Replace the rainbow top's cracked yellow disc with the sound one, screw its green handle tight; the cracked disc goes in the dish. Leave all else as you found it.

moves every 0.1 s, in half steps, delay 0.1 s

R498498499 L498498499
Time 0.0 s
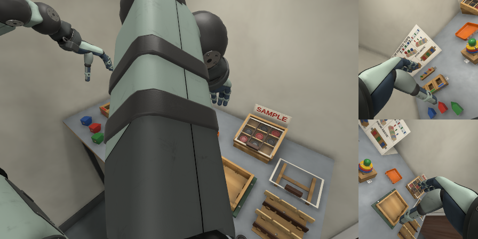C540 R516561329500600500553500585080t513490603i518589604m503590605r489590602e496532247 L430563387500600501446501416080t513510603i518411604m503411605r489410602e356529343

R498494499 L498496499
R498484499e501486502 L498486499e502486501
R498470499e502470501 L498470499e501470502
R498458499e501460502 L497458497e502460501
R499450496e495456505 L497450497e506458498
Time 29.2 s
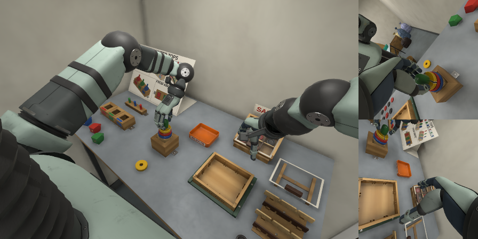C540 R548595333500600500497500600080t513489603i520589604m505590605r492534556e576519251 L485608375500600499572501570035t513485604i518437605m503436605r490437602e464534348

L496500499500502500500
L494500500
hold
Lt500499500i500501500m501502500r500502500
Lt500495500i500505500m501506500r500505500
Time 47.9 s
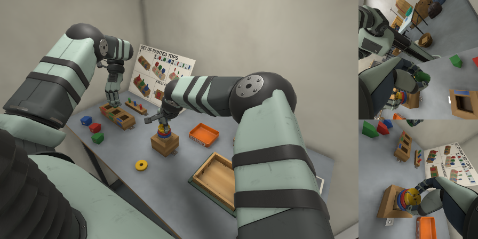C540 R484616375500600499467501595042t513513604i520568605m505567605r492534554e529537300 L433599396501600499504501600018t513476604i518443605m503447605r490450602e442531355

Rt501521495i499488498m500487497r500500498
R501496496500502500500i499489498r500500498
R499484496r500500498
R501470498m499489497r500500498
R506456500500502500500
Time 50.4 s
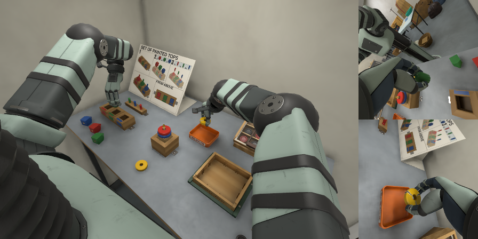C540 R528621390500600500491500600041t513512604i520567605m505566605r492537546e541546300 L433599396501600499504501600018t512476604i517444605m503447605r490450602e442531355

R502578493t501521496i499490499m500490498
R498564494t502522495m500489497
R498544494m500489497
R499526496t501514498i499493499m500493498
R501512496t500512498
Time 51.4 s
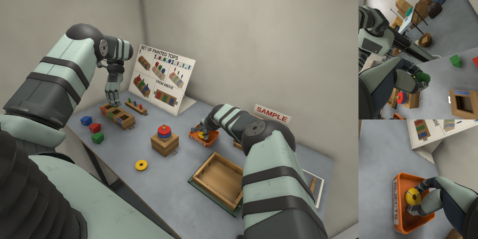C540 R528641389500600500491500600041t513512604i520567605m506566605r492537546e540561302 L433599396501600499504501600018t512477604i517444605m503447605r490450602e442531355

R501500496500498500500t500499500i500501500m500501500
R501500496500496500500
Rt500499500i500501500m500501500
R501498496500498500500t500499500i500501500m500501500
R501494496500498500500t500497500i500503500m500503500
R501480496500498500500t500493500i500506500m500506500r500499503
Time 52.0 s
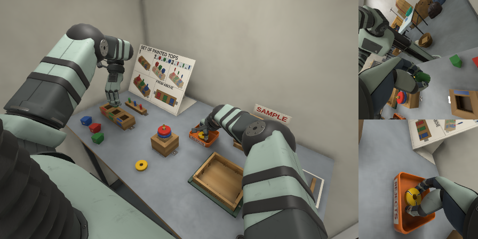C540 R528641389500600500489500599045t513510605i520568605m506568605r492537546e540561302 L433599396501600499504501600018t512477604i517444605m503447605r490450602e442531355

R501460496t500491500i500509500m500509500r500499504
R501436496t500490500i500511500m500511500r500499504
R498414494500498500500t500492500r500499505
R496400493500494500500i500504500m500505500r500499504
R491396490500490500500r500499504
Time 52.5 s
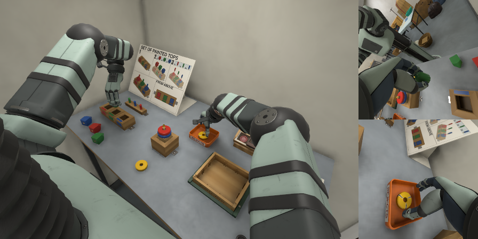C540 R528628389500600500487500599069t513499605i520581605m506580605r492535551e542551300 L433599397501600499504501600018t512477604i517444605m503447605r490450602e442531355

R476404479500490500500e503442487
R456416468498490501500e502446483
R437438457498488501500
R422460448500488500500
R415480444500490500500
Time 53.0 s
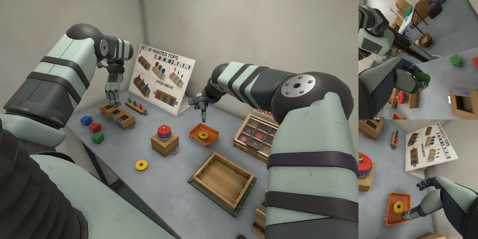C540 R518605383500600500477500597072t512497605i520582605m506581605r492534555e543534295 L433599396501600499504501600018t512477604i517444605m503447605r490450602e442531355

R412492443500490500500
R410498443500488500500
R410500443500488500500e478488502
R413500444500490500500e476492504
R412500443500490500500
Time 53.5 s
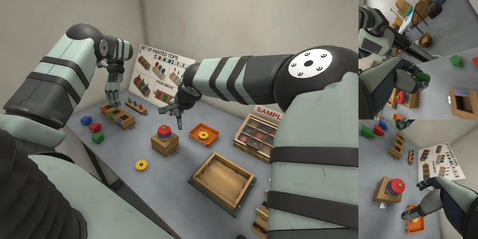C540 R493602369500600500467500594072t513497605i520582605m506581605r492534555e539526293 L433599396501600499504501600018t512477604i517444605m503447605r490450602e442531355

R412502443500490500500
R412510443500488500500
R417526445498488501500
R428546453498490501500
R450570468500490500500
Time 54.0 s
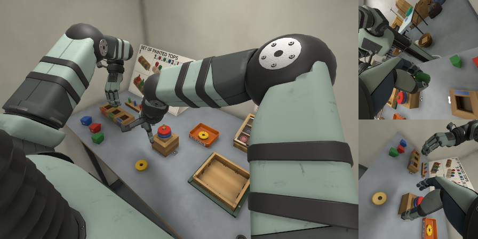C540 R469605354500600500458500591072t513497605i520582605m506581605r492534555e529523294 L432599396501600499504501600018t512477604i517444605m503447605r490450602e442531355

R474588480500488500500e492568533
R489588490501490502500e511582532
R501580496501492502500e515580525
R501556498502494499500e510560516
R501532496502496499500e506538509
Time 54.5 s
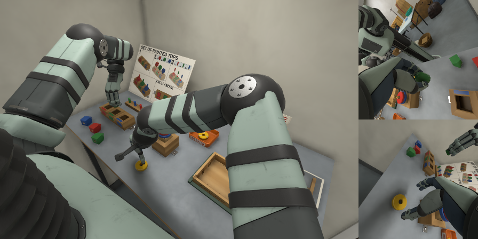C540 R462627350500600499449500586072t513497605i520582605m506581605r492534555e526540302 L433599397501600499504501600018t512477604i517444605m503447605r490450602e442531355

R499512496e505522505
R499502498e502508501
hold
hold
R501512496t500501500i500498500m500498500e505520503
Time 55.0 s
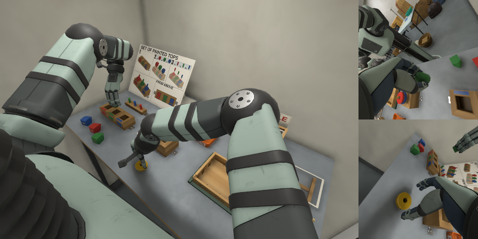C540 R462632349500600500448500585072t513497605i520582605m506581605r492534555e527545303 L432599396501600499503501600018t512477604i517444605m503447605r490450602e442531355

R501526496t500505500i500494500m500494500e508540506
R499536498t500508500i500491500m500491500e507544504
R501538498t500510500i500490500m500490500e503546505
R501530496t500511500i500489500m500489500e505540503
R501520496t500510500i500495500m500495500e503530503
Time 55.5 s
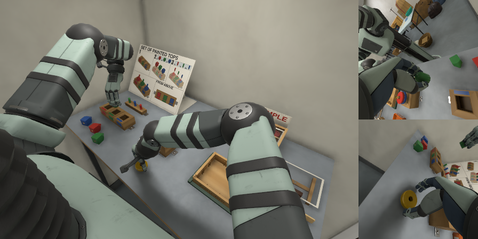C540 R462639349500600500448500585056t513504605i520573605m506573605r492534555e529554304 L433599396501600499504501600018t512477604i517444605m503447605r490450602e442531355

R499510498t500503500i500495500m500495500e501520502
R499502498500502500500t500498500i500499500m499500500e496506501 L501498496
Rt500506499i499496499m500496499e498504501
R501498496500502500500t501516497i499493499m500493498r500500498
R501498498500504500500t501522496i499490499m500490498
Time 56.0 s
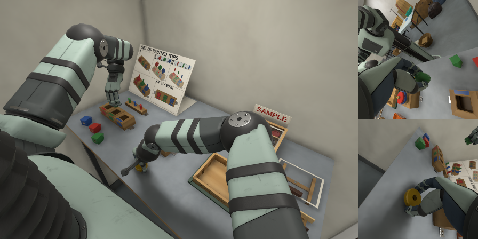C540 R462642349501600500449500586044t513510605i520566605m505566605r492534555e529558304 L433599396501600499504501600018t512477604i517444605m503447605r490450602e442531355

R501496498t501519497i499490499r500500498
R501482496t502521496i499486498m499488497r500500498
R501462496r500500498
R499438498500502500500t502521496i499488498m500489497r500500498
R499420498500506500500t501513498i499492499m500494499r500500498
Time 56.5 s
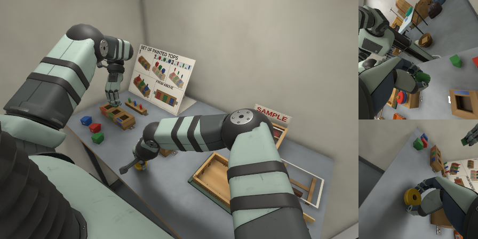C540 R462638349501600500450500587040t512512604i520565605m505564605r492534552e530555304 L433599396501600499504501600018t512477604i517444605m503447605r490450602e442531355

R501408498500508500500t501512498i499493499m501495499r500500498
R501402498500508500500t501510499i499494500m500496500r500500498
R508402506500508500500r500500498e505446486
R520410520500508500500t501510499i499494499r500501498e509458487
R538432542500508500500
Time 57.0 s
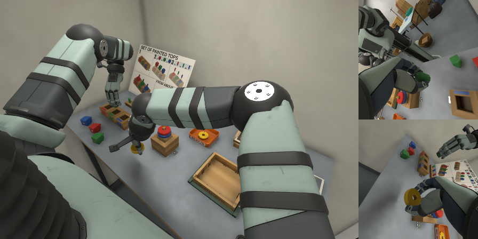C540 R462613350500600500456500590041t513511604i520565606m505564605r492534549e530540301 L433599396501600499504501600018t512477604i517444605m503447605r490450602e442531355

R553454558500508500500t501509499
R560476569500508500500i499495499m501497499r500501499
R563492572500508500500m501496499
R559502565500508500500t500511499i499494500m500495499
R550504555500506500500t500515498i499492499m500493498
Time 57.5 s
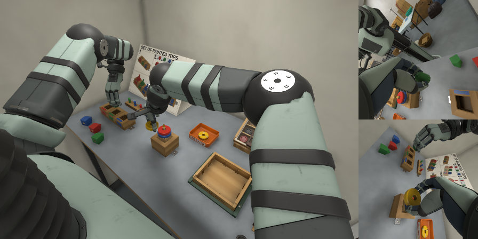C540 R476603367500600500463501593041t513511604i520565605m505564605r492536547e533536299 L433599397501600499504501600018t512477604i517444605m503447605r490450602e442531355

R532510535502504499500t500514498m500494498
R514514515t501512499i500493499m500495499
R504510501502502499500t501511499
Ri499494499
R501500496t501511499m500496499
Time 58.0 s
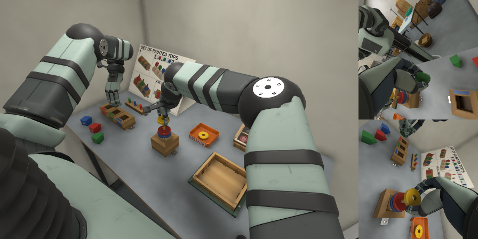C540 R484606376501600500467500594041t512511604i520565605m505564605r492536547e533539300 L433599396501600499503501600018t512477604i517444605m503447605r490450602e442531355

hold
R501500498
R499508498e499516504
R499516498
R499520498t501512499m500495499
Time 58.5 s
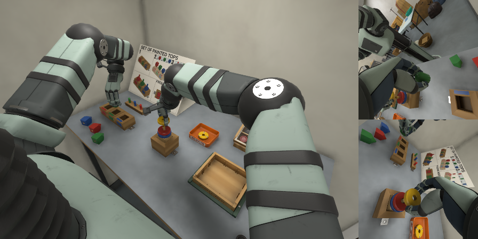C540 R484607376501600500467500594041t512511604i520565605m505564605r492536547e533540301 L433599396501600499504501600018t512477604i517444605m503447605r490450602e442531355

R501522496
R501522496
R501522496
R501520496
R501518496
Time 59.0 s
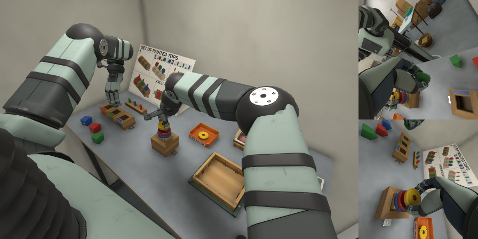C540 R484613376501600500467500594041t512511605i520565605m505564605r492536547e533544301 L433599396501600499504501600018t512477604i517444605m503447605r490450602e442531355

R501512496
hold
hold
Rt501509499i500495499m500496499
R501498498501502502500t500503500i500498500m500499500
R501498498501504502500t500499500i500501500m500501500
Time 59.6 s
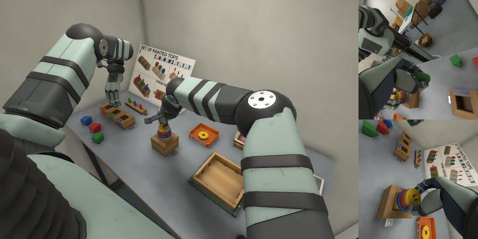C540 R484616376501600500467500594041t512511605i520565605m505564605r492536547e533545302 L433599396501600499504501600018t512477604i517444605m503447605r490450602e442531355

hold
R499498496500502500500t500499500i500501500m500501500
R499496496i500501500m500501500
R501480496500502500500t500497500i500503500m500503500
R503458495t500494500i500507500m500508500r500499502
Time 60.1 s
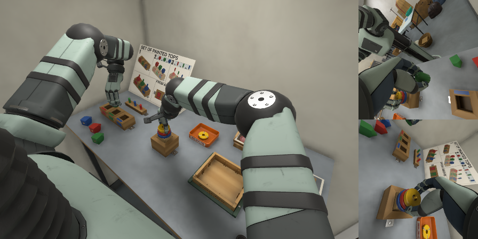C540 R484616376500600500469500595045t512509605i520567605m505566605r492536547e533545302 L433599396501600499504501600018t512477604i517444605m503447605r490450602e442531355

R513436488500506500500t500492500i500509500m500511500r500498505
R529424478500510500500i500508500r500498506 L503498495
R558442462500514500500r500499505e553466474 L516498490
R581470445500516500500r500500504e576482467 L534498481
R594486440500518500500e582486460 L557498473
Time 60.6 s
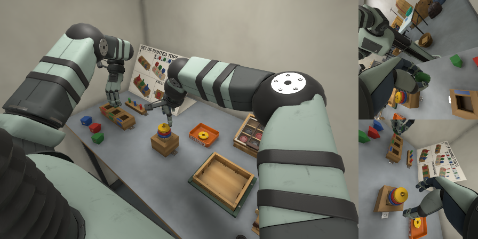C540 R490601372500600500476500597063t512501605i520577605m505577605r492534553e540536297 L434599396501600499504501600018t512477604i517444605m503447605r490450602e443531355

R595490438500518500500e577486455 L574500468
R591492439500518500500t501500500e574492451 L585502463
R591492439499518498500e569494447 L587502460
R591492439498518499500e565494441 L588502458
R591492439498520501500e562496436 L590502457
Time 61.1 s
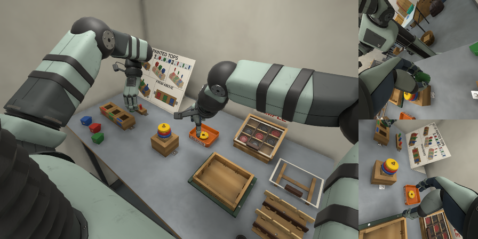C540 R516598355500600501493499600064t513501605i520577605m505577605r492534555e562532283 L454599388500600499504501600018t512477604i517444605m503447605r490450602e449527351

R591490439500520500500e559500433 L591502459
R592490440500518500500 L589502460
R587492444500516500500 L581502464
R575494449499514498500 L570506467
R552494463498512499500 L542514479
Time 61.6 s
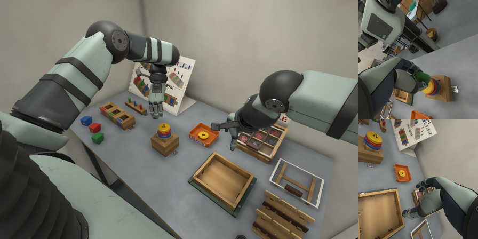C540 R541596339500600500511500599064t513501605i520577605m505577605r492534555e578531264 L478600378500600499504501600018t512477604i517444605m503447605r490450602e458529349

R531496477498508501500 L516518490
R512498491 L501512498
hold
hold
hold
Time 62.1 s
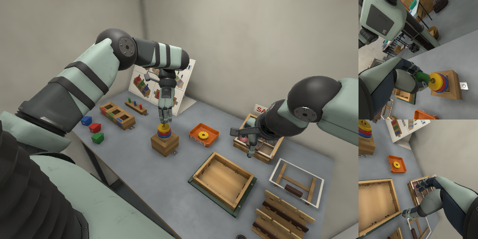C540 R549596334500600500517500599064t513501605i520577605m505577605r492534555e582532256 L485603375500600499504501600018t512477604i517444605m503447605r490450602e461533349

hold
hold
R496498499 L497500497
L495502497
hold
hold
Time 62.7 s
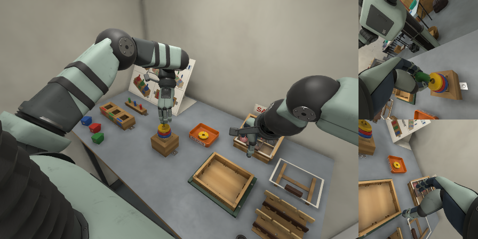C540 R549596334500600500517500599064t513501605i520577605m505577605r492534555e581532256 L484603375500600499504501600018t512477604i517444605m503447605r490450602e461533349

hold
L494508500
L490518503
L492520500e494514510
L496516499
L497512497
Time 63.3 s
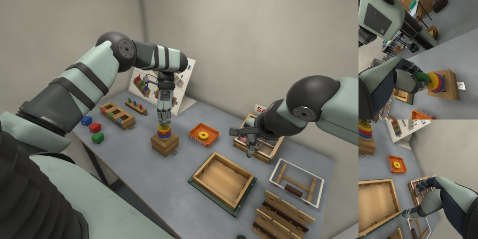C540 R549596334500600500517500599064t513501605i520577605m505577605r492534555e581531256 L483606376500600499504501600018t512477604i517444605m503447605r490450602e460534350

L499510496502508499500t502486497
L499510496502546499500t502484496i500512496m501502499
L499508496500588500500t502482495i500513496m501503499
L501500496500606500500t502481494
R499498496 L499498496500608500500t502484495m500503499
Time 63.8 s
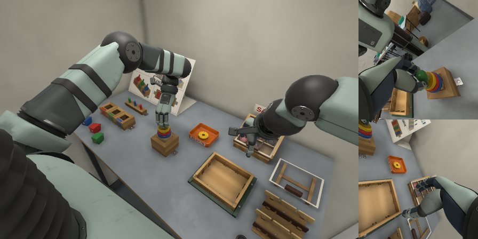C540 R549596334500600500517500599064t513501605i520577605m505577605r492534555e581531256 L483609376500600499537501593017t512476604i518445605m504447605r490450602e467533345

L497500497500608500500t503482494m500504498
L497500497499608498500i499514495
L497500497499608498500
L498500499501608498500m500504499e510458446
L499500498501608498500e487456468
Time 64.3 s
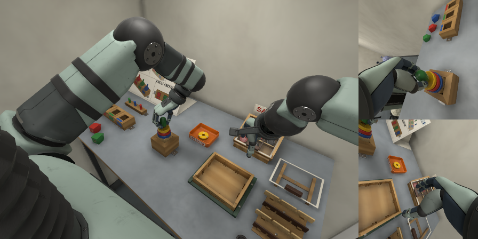C540 R549596334500600500517500599064t513501605i520577605m505577605r492534555e581531256 L483609375499600499599501515017t513476604i517445605m504447604r490450602e479523327

L498500499500608500500e465454493
L498500501500610500500e456454499
L499500502499610498500
L500500500499610498500
L499500498501608498500
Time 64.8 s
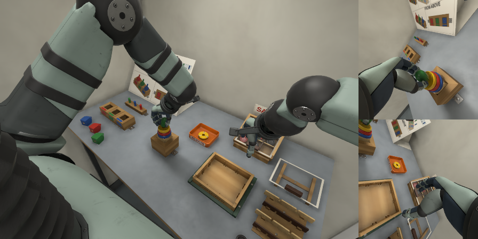C540 R549596334500600500517500599064t513501605i520577605m505577605r492534555e581532256 L483609375499600500563500422017t513476604i517445605m503447605r490450602e470509322

L499500498501606498500
L498500501499604498500
L498500501499598498500
L496498501499592498500t501482494m500503499
L496498501499592498500
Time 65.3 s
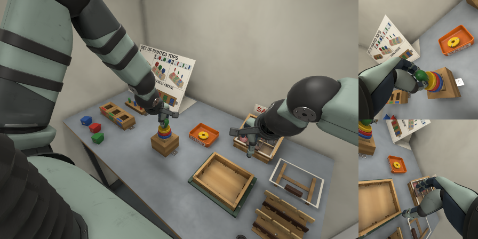C540 R549596334500600500517500599064t513501605i520577605m505577605r492534555e581532256 L484609375499600500468500405017t513476604i517445605m503447605r490450602e450501327

L498498501501594498500
L500498500502596499500
L499500498500604500500
L499500498500608500500
L499498498499610498500
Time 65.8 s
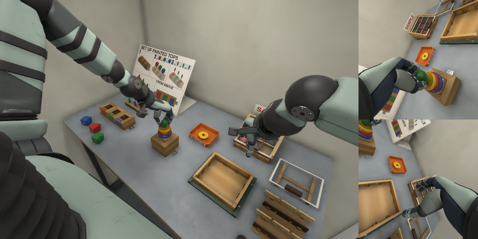C540 R549595334500600500517500599064t513501605i520577605m505577605r492534555e581532256 L484609375500600500406500467017t513476604i517445605m503447605r490450602e427507340

L499498498499610498500
L498500499500610500500
L497500497500610500500
L498500494500608500500
L498500494500608500500
